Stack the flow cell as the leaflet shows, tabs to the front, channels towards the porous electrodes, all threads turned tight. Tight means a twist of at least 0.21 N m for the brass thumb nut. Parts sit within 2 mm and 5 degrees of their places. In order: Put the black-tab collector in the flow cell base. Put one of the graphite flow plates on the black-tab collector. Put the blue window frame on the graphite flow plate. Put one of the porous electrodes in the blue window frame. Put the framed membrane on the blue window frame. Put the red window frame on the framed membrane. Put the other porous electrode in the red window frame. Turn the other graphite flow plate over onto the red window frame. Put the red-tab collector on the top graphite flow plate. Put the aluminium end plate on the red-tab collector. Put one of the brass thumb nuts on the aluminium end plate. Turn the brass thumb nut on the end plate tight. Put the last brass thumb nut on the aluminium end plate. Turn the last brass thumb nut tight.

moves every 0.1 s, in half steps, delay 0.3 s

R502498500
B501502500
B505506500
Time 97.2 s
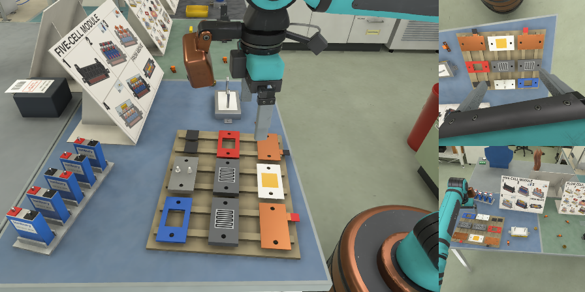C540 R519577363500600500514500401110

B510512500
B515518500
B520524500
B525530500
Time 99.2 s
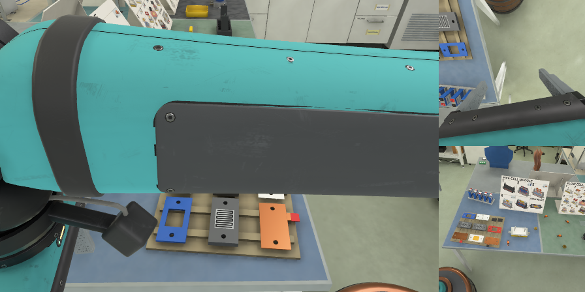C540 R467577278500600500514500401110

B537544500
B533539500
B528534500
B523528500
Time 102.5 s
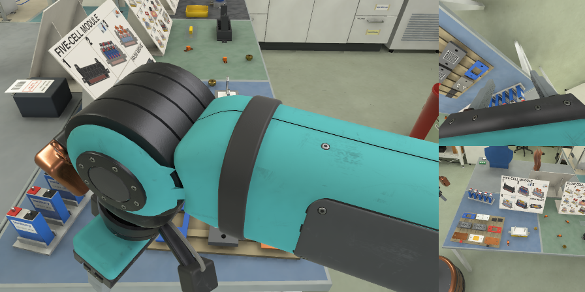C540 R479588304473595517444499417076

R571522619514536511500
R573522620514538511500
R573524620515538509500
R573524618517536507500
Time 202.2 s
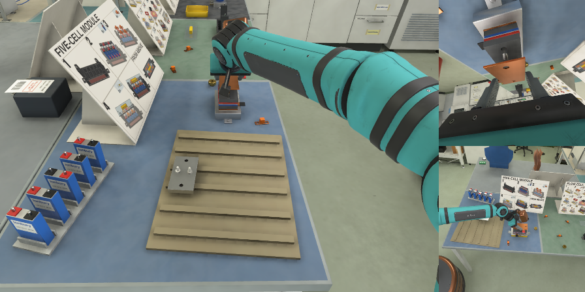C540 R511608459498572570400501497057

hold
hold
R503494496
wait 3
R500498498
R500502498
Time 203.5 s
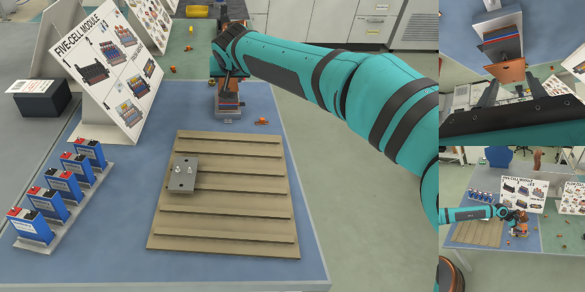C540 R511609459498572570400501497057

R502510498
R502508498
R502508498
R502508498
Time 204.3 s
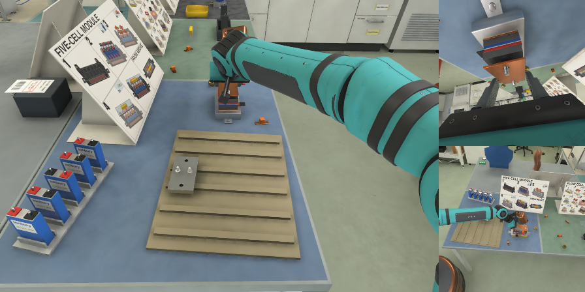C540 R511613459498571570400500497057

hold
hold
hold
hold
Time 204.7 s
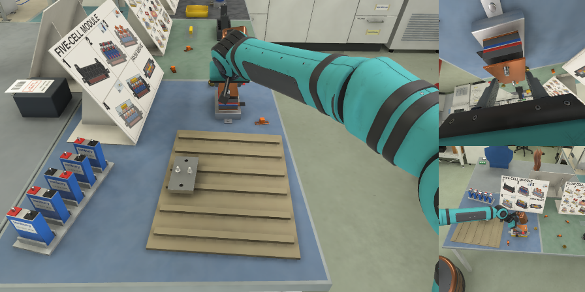C540 R511613459498572570400501497057

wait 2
R502498498
R502502498
R502504498
R502506498
R502506498
R502506498
R502504498
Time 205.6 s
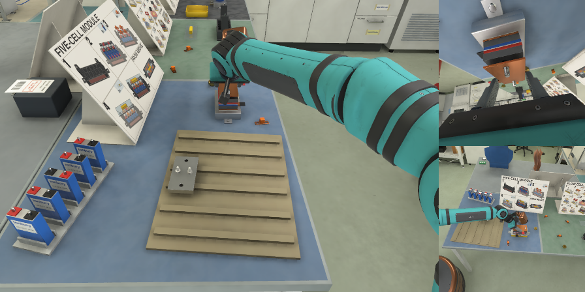C540 R511614459498571570400501497057

hold
hold
hold
R502496498498500502510
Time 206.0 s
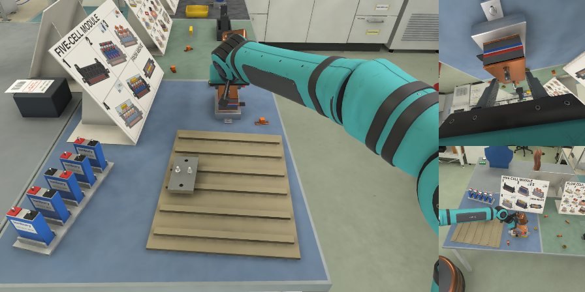C540 R511615459498571570400501497057

hold
hold
hold
hold
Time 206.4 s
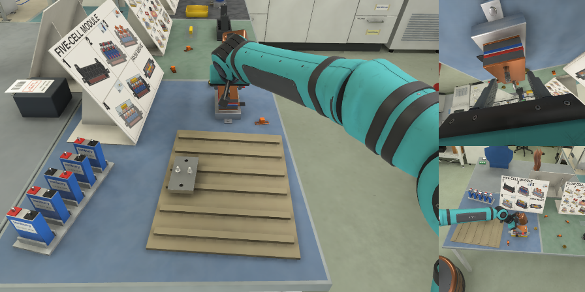C540 R511615459498572569400500497067

hold
R501478496
R500460492502500500503
R495440475
R489436453502502500503
R480444425
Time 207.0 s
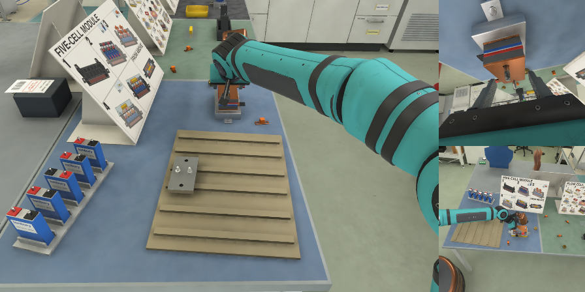C540 R511613459498572569400500497070

R472454401
R467464386500502500500
R466468379502504500503
R464476379
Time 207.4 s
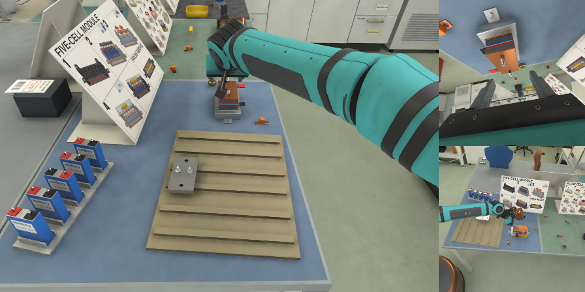C540 R507603448498571570400500498073

R464482379500504500500
R464490379500504500500
R464498377500504500500
R464506377
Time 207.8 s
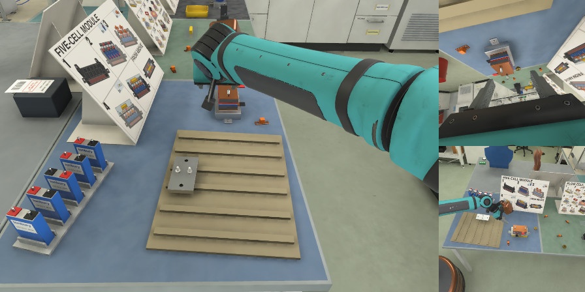C540 R501599427500571571400500500076

R464512377500502500500
R466520379500504500500
R466528381500504500500
R465534383
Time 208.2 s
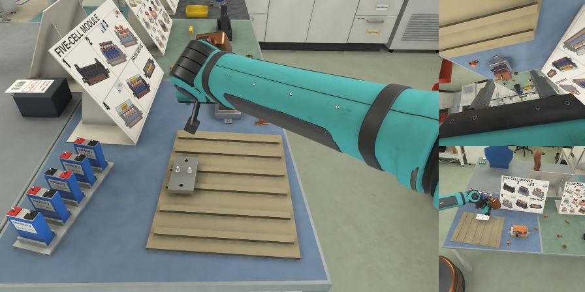C540 R494600405501570571400500502076

R467540386500502500500
R470544399500502500500
R475548418500502500500
R482546454
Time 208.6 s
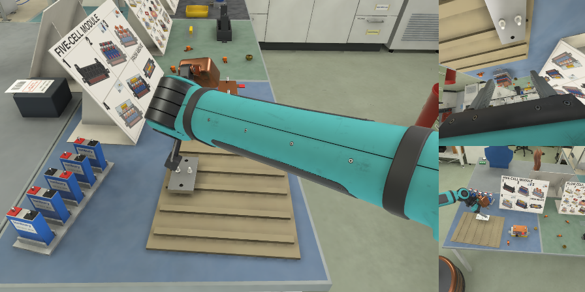C540 R488605385503569572400500504076

R491540482
R498526500
hold
hold
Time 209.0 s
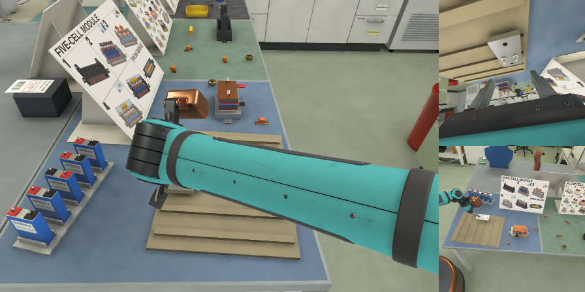C540 R484613374504569572400500505076

hold
R503514507
R502532513
R501544515500502500500
R500542510
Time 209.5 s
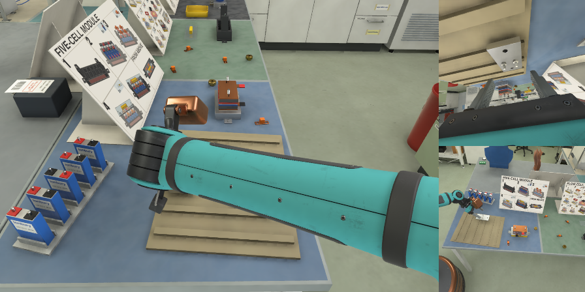C540 R484615375504569572400500505076

R501538504
R504532501
R504520499
hold
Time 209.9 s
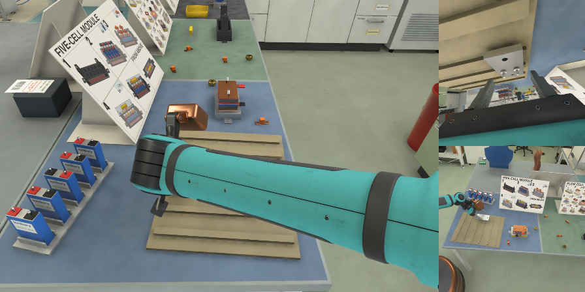C540 R484622377504569572400500505076

hold
hold
R500498498500500500470
hold
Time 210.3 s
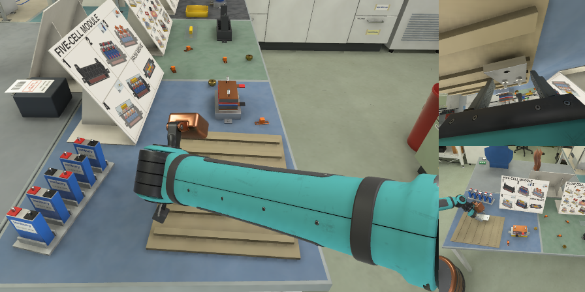C540 R484627377504569572400500505076

hold
R502496498
hold
hold
R502478500
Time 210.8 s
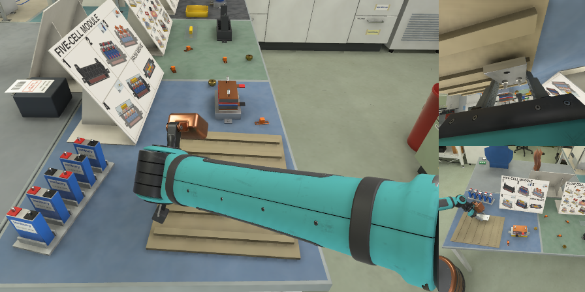C540 R484627377504569572400500505057

R503458505
R508440522
R514434543502498500500
R522442576
R526450599502498500500
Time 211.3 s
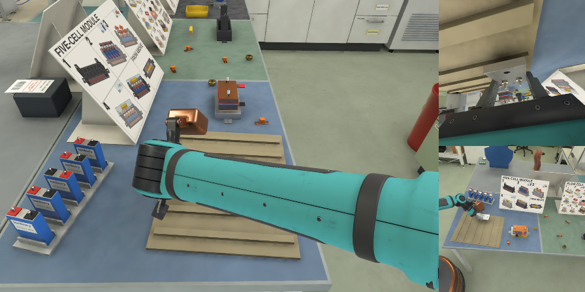C540 R484623378504570572400500505057

R531458614502498500500
R533458616
R535452615502498500500
R538444611502496500500
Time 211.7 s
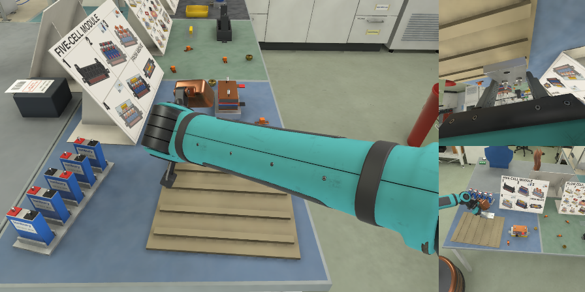C540 R488614392503570572400500504057

R539438607
R541432604
R541438604500498500500
R544446608500496500500
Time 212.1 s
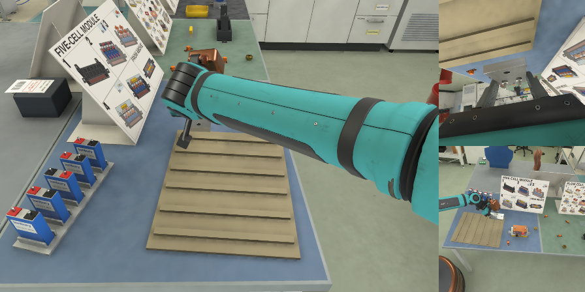C540 R494605414502570572400500502057

R546468613
R547488615502496500500
R548510613502496500500
R546524609
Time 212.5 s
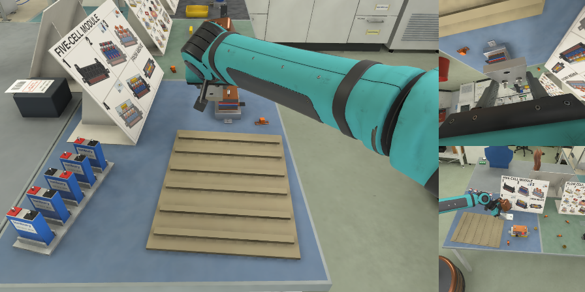C540 R501596433500570571400500500057

R540532591502498500500
R530540569502498500500
R519538540
R511534518
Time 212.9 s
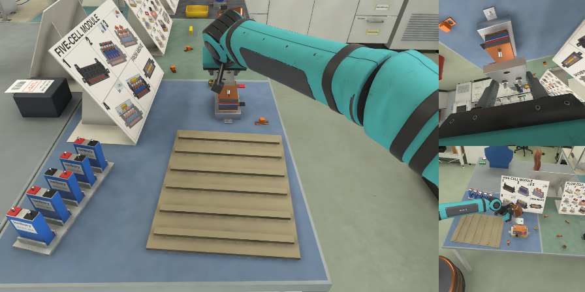C540 R508599451499570571400500498057

R505522505
hold
hold
hold
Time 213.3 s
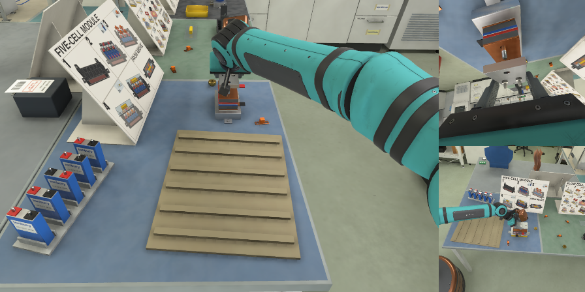C540 R511606459498569572400500497057

hold
R502498498
R502500498
R502504498
R502506498
R502508498
R502508498
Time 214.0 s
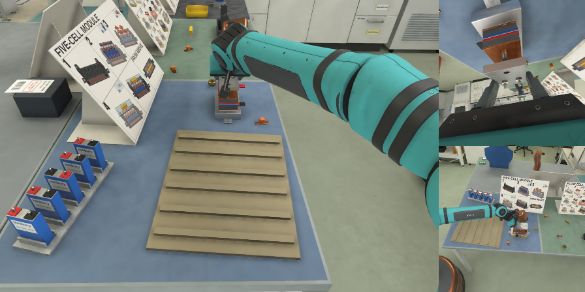C540 R511607459498570572400500497057

R502508498
R502508498
R502508498
R502508498
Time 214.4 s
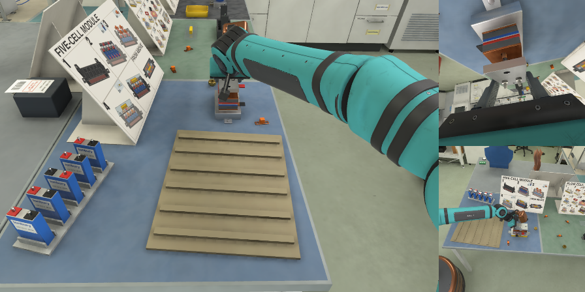C540 R511609459498570572400500497057

R503508496
R503508496
R503508496
R502506498
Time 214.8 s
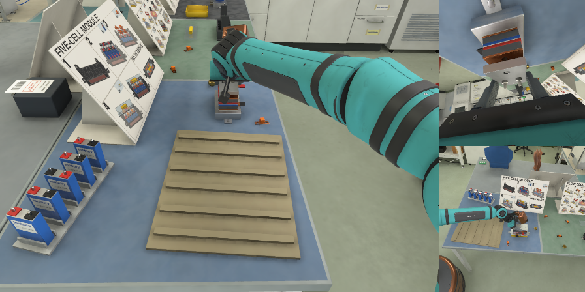C540 R511612459498570572400500497057

R502504498
hold
hold
R502498498500500500510
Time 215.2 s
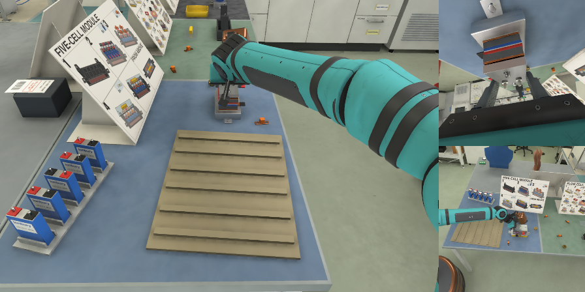C540 R511614459498569572400500497057

hold
hold
hold
hold
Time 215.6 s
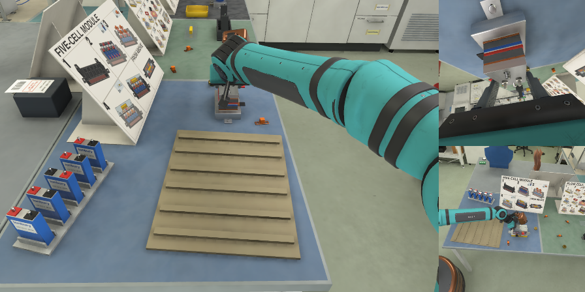C540 R511614459498569572400500497068

hold
R500476498
R501458496498496500493
R499440485492490500500
R499440475486480499486
R493452464480472498500
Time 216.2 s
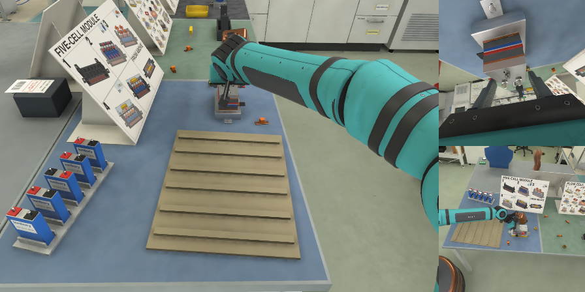C540 R511611459498570572400501497066

R486466457476464497496
R474480452474462495500
R467486451476460496500
R457490449477460494500
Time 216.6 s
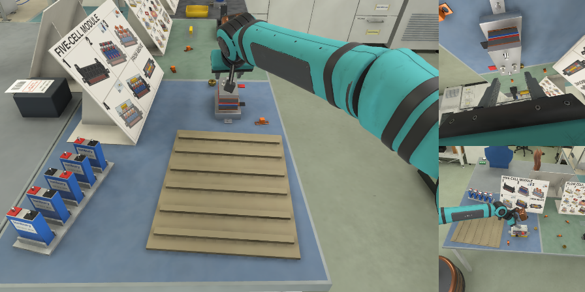C540 R509603454489577563402501482049

R451492446479460492500
R447492445479460492500
R445494447481460490497
R448494451483462491500
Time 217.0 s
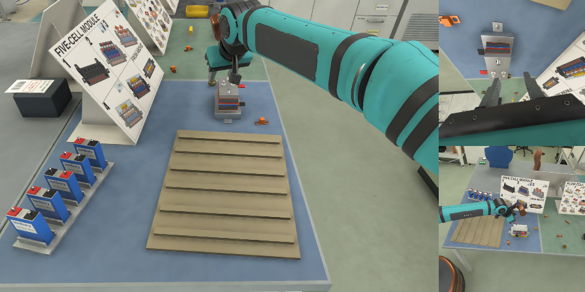C540 R503602446480584550408501462049

R451496456485464491500
R464498465487472493500
R475496473491480494500
R487496483
